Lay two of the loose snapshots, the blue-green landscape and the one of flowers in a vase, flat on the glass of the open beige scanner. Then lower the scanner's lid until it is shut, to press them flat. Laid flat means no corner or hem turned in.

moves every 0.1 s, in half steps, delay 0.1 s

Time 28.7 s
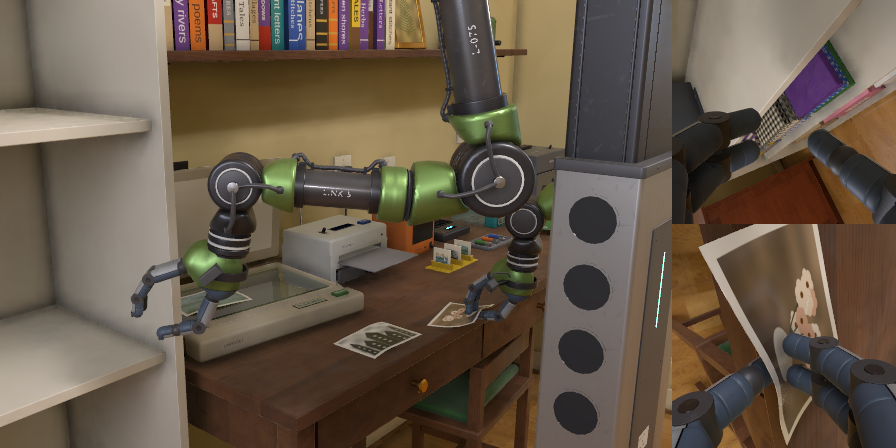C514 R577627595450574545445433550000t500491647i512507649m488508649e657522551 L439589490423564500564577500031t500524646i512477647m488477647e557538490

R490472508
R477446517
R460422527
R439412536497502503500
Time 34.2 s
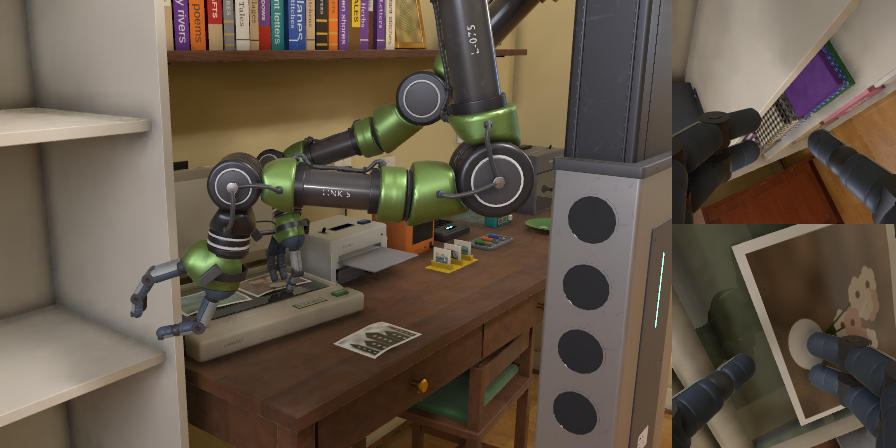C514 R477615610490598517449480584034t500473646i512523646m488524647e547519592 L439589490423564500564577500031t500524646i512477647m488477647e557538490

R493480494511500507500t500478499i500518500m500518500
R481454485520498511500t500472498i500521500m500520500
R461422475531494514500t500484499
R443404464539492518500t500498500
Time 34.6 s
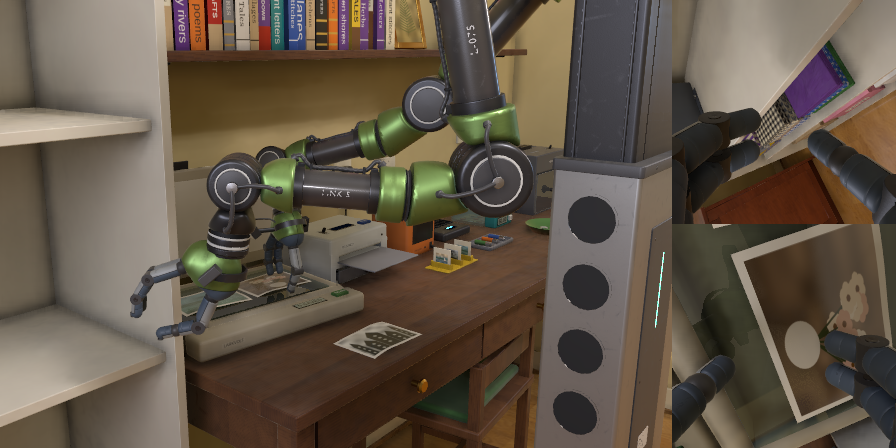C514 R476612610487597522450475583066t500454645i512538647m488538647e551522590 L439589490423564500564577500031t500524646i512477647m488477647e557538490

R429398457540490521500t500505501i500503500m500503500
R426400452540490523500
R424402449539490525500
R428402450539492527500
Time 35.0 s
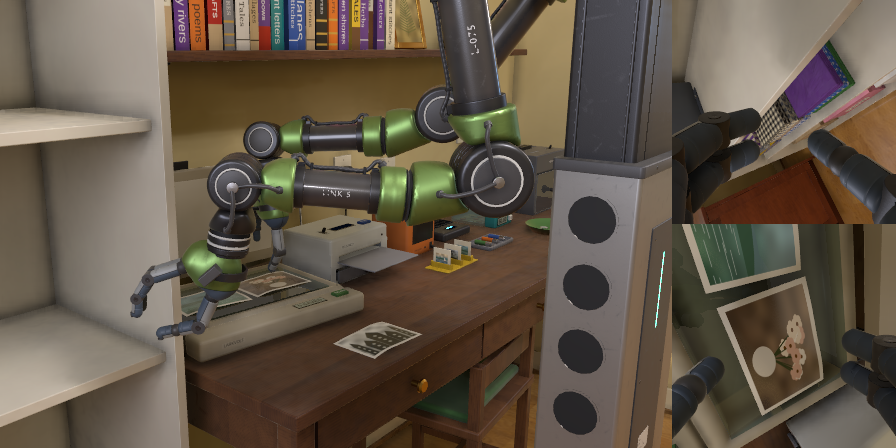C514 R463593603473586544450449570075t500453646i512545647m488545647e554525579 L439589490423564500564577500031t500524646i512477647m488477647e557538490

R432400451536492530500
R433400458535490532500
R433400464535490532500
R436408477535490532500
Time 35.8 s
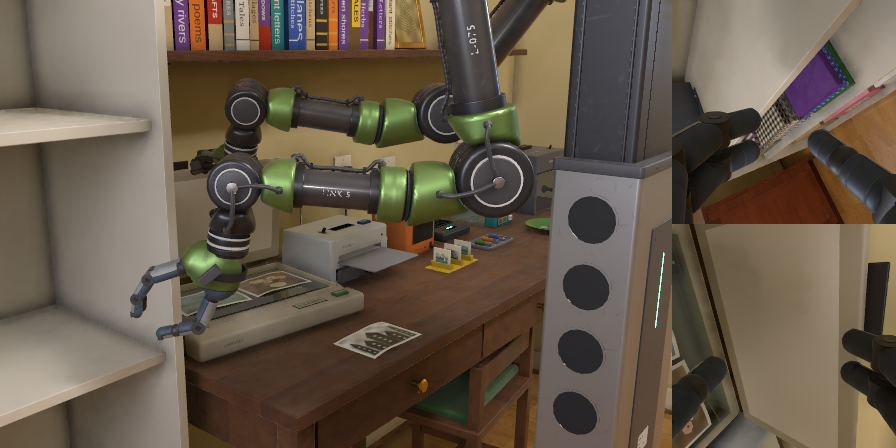C514 R439561595444547568470412536075t500453646i512545647m488545647e550523570 L439589490423564500564577500031t500524646i512477647m488477647e557538490

R426484570
R439500569505498505500
R449512561
R463526546
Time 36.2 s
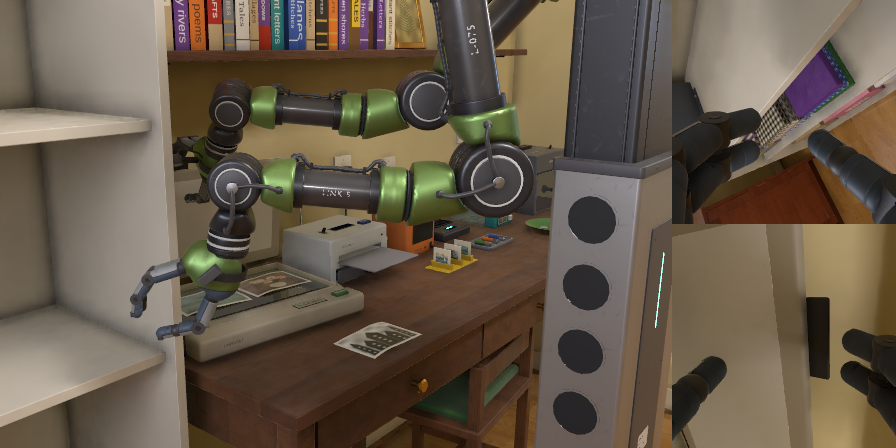C514 R427558605439538570475407528075t500453646i512545647m488545647e543517573 L439589490423564500564577500031t500524646i512477647m488477647e557538490

R481540526
R493542511
R501528502
hold
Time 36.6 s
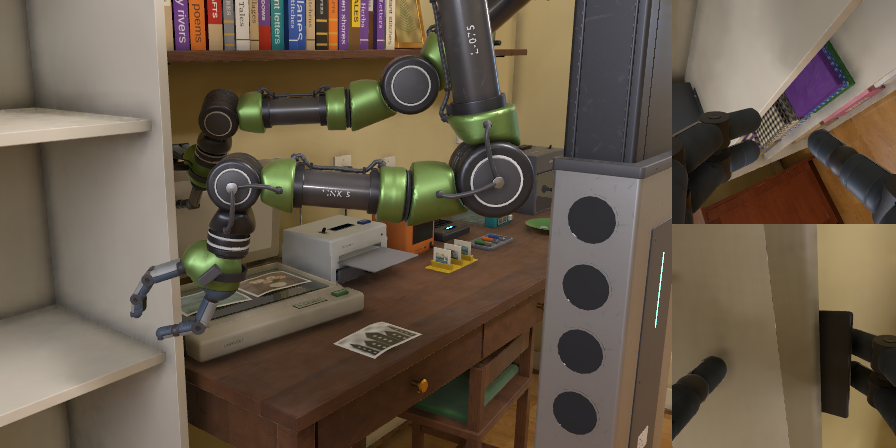C514 R422563611439537570475407528075t500453646i512545647m488545647e537512575 L439589490423564500564577500031t500524646i512477647m488477647e557538490

hold
hold
R518504480
R535508460498502501500
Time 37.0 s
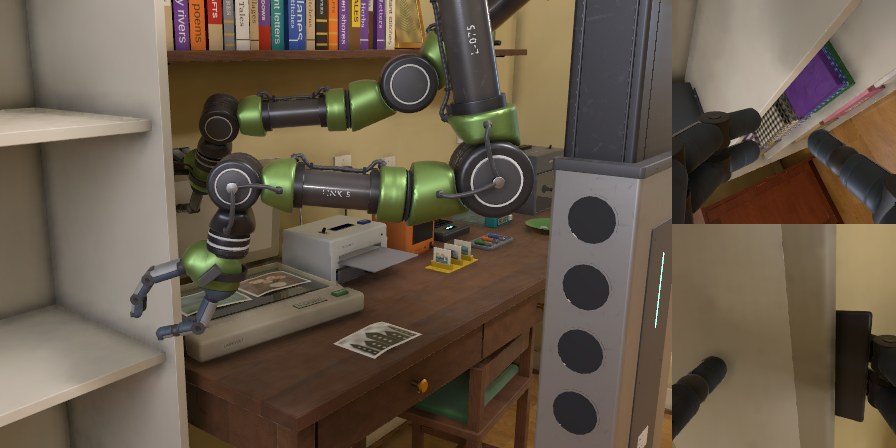C514 R422564611439537570475407528075t500453646i512546647m488545647e537511575 L439589490423564500564577500031t500524646i512477647m488477647e557538490

R552514437490504506500
R557516426483508510500
R554520421473512516500i500499500
R549520424468516519500
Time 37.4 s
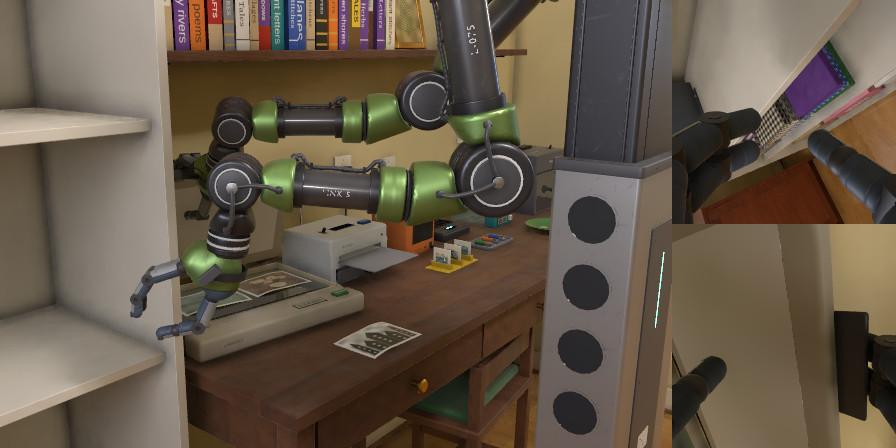C514 R431567599440541569481409537076t500453646i512546647m488546647e547520571 L439589490423564500564577500031t500524646i512477647m488477647e557538490

R543522429463518521500
R541524432463518521500
R538528435461518523500m500498500
R537530437463518523500
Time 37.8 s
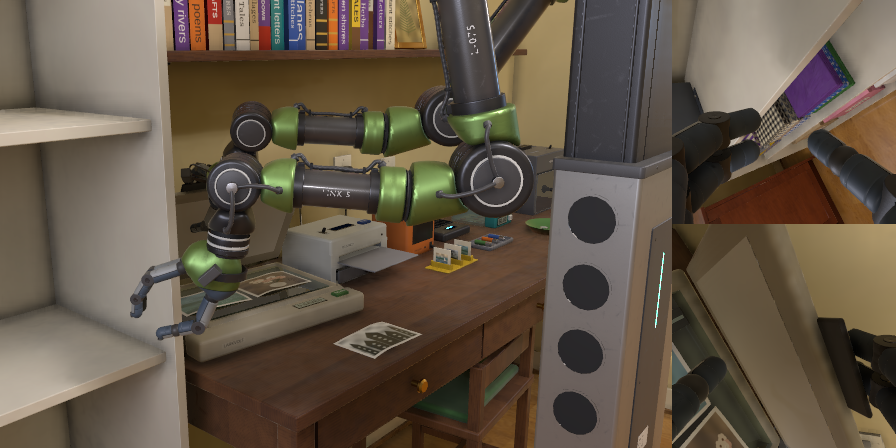C514 R437570588441547566494417555076t500453646i512546647m488546647e553525570 L439589490423564500564577500031t500524646i512477647m488477647e557538490

R534534441463518521500
R533536445463516521500
R530538448461516521500
R529542452461516523500m500497500
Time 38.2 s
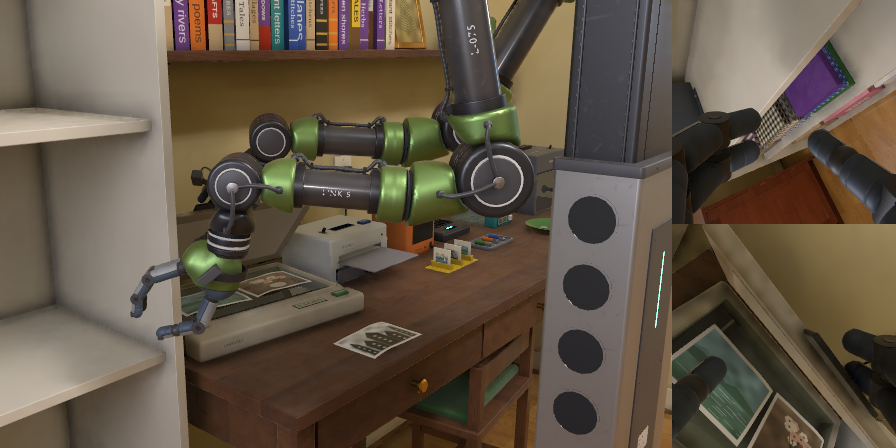C514 R442576578442554561511431571076t500453646i512546647m488546647e561530568 L439589490423564500564577500031t500524646i512477647m488477647e557538490

R527546453461518523500
R526548457461518521500
R522548462463518521500
R521552466463516521500m500497499
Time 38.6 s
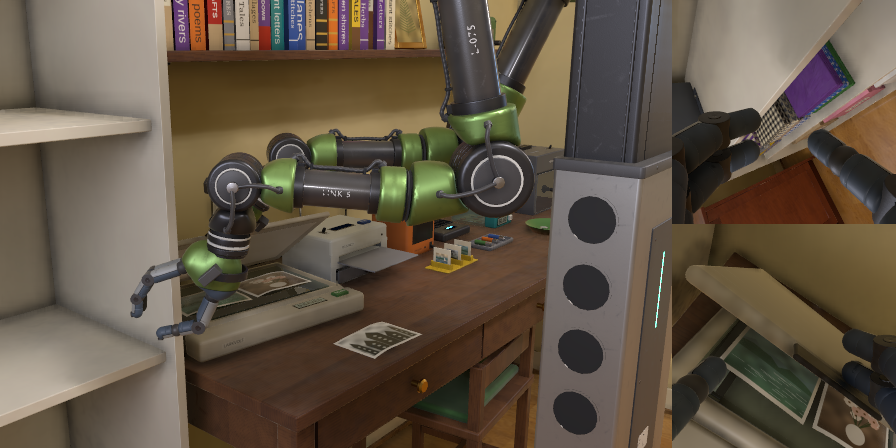C514 R447584570441559554527451583075t500453646i512546647m488546647e569533568 L439589490423564500564577500031t500524646i512477647m488477647e557538490

R520554470463516523500
R518556472461516523500
R515558475461516521500m500499500
R513560481463516521500
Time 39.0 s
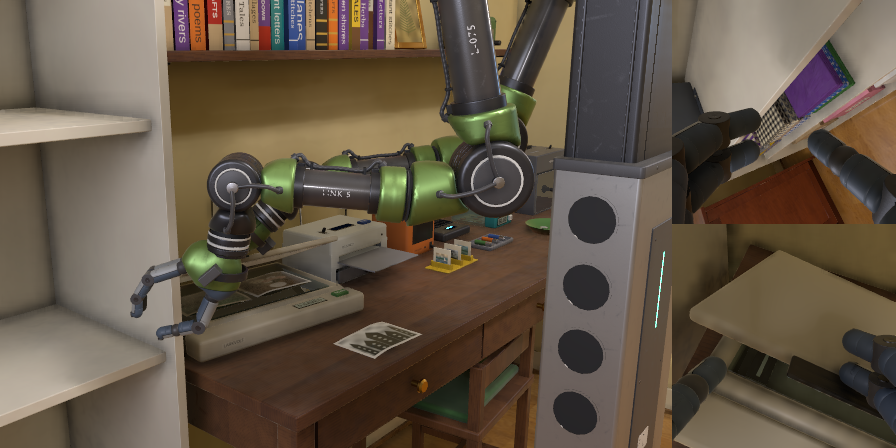C514 R450593565438563547540475588074t500453646i512546647m488544646e574535569 L439589490423564500564577500031t500524646i512477647m488477647e557538490

R512562485468514519500m500500501
R511564488473512516500
R511560490481508509500m500500501
R508554494488506507500
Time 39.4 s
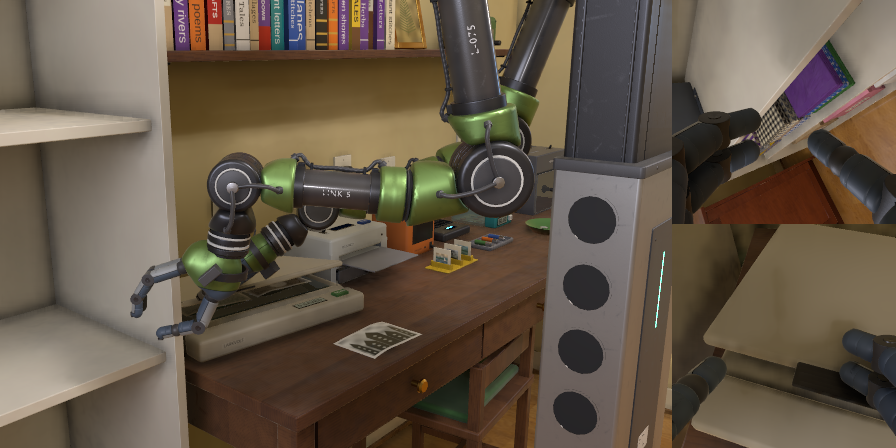C514 R451604562435564540550497587075t500453646i512546647m488544647e575536569 L439589490423564500564577500031t500524646i512477647m488477647e557538490

R505544495m500501500
R503536497
R505532497
R506532500
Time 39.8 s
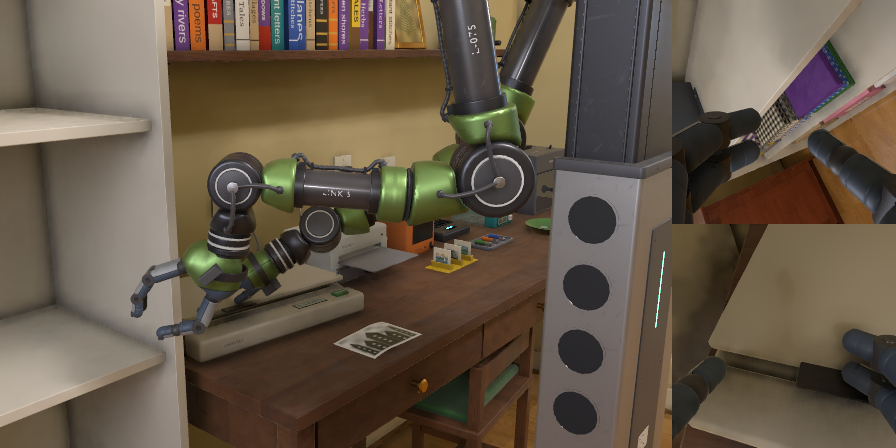C514 R451609561434564540551500586076t500453646i512546647m488546646e573535568 L439589490423564500564577500031t500524646i512477647m488477647e557538490

hold
R506518500
hold
Rm500498502
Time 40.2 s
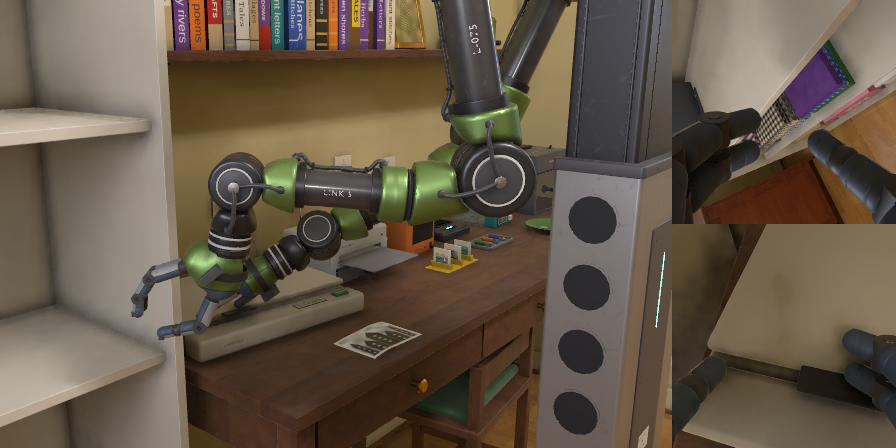C514 R451612561434563541551498586076t500453646i512546647m488547645e570533568 L440589490423564500564577500031t500524646i512477647m488477647e557538490

hold
R513512497m500497503
Rm500496503
hold
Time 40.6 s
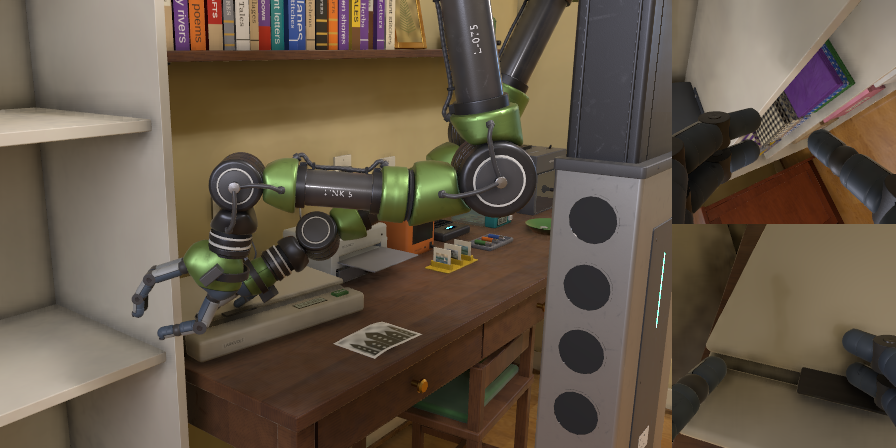C514 R450612561434563542551497586077t500453646i512546647m488548645e569533567 L440589490423564500564577500031t500524646i512477647m488477647e557538490

R518498494t500491500i500509500m500504504
R520474493t500485500i500515500m500511504
R526446488m500514503
R533412467m500515500
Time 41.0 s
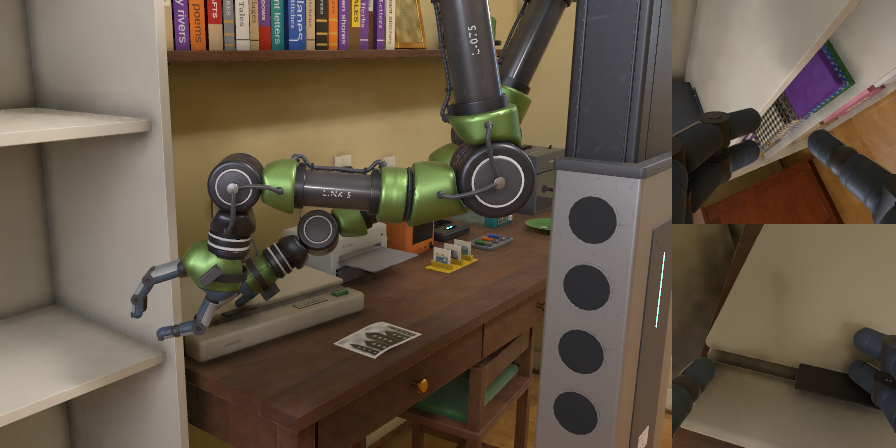C514 R452611561435564541551497586095t500443646i512556647m488555649e571534568 L439589490423564500564577500031t500524646i512477647m488477647e557538490

R547396448m500504498
R560398435m500499498
R563406432
R557422439m500499499
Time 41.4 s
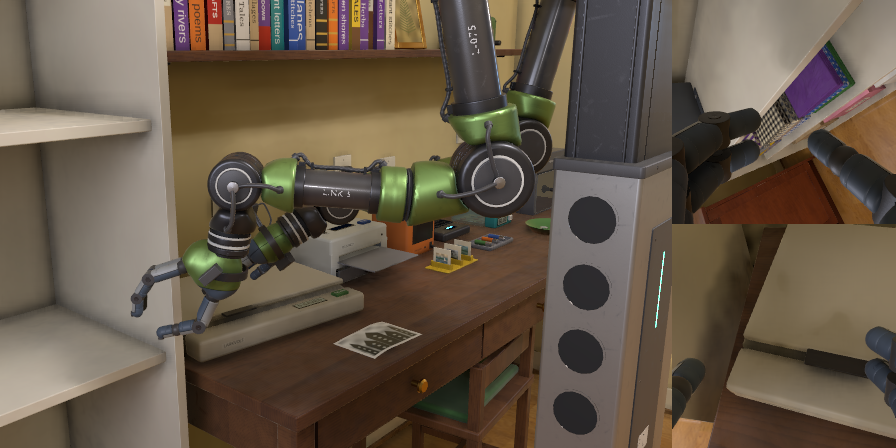C514 R461591551434564539551500586105t500438646i512560647m488561647e587539569 L439589490423564500564577500031t500524646i512477647m488477647e557538490

R546438450
R529462468
hold
hold
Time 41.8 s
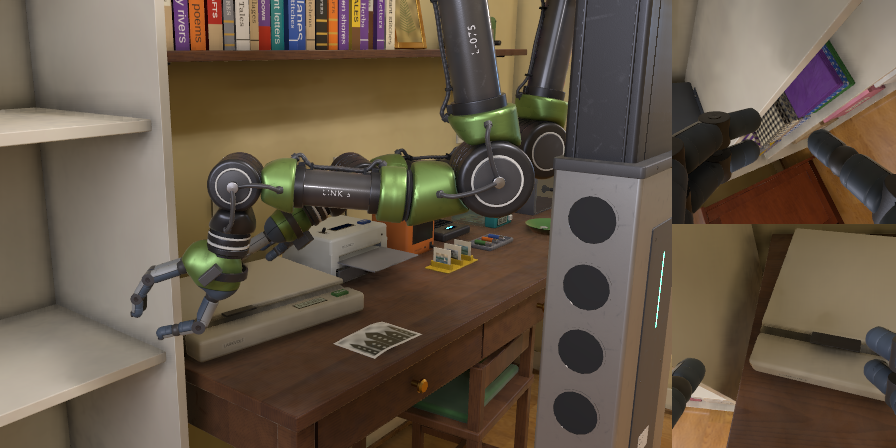C514 R467583544434564539551500586105t500438646i512560647m488561647e592540569 L439589490423564500564577500031t500524646i512477647m488477647e557538490

hold
hold
R502502501
hold
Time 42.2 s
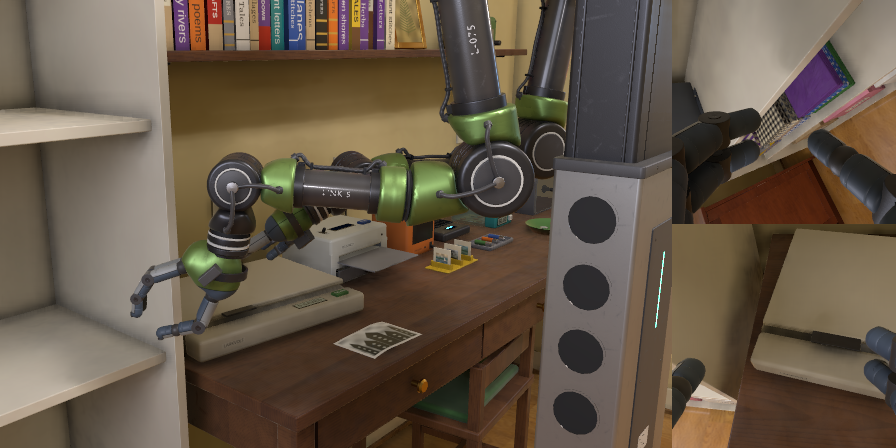C514 R467583544434564539551500586105t500438646i512560647m488561647e592540569 L439589490423564500564577500031t500524646i512477647m488477647e557538490

hold
hold
hold
hold
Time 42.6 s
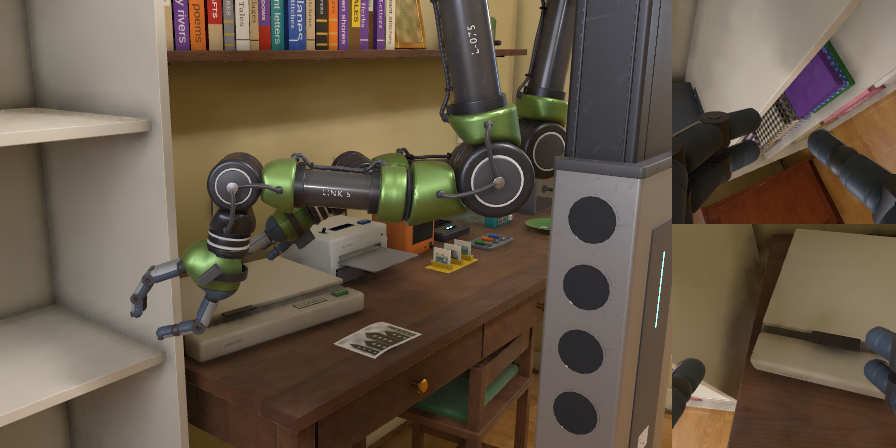C514 R467583544434564539551500586105t500438646i512560647m488561647e593540569 L439589490423564500564577500031t500524646i512477647m488477647e557538490

done
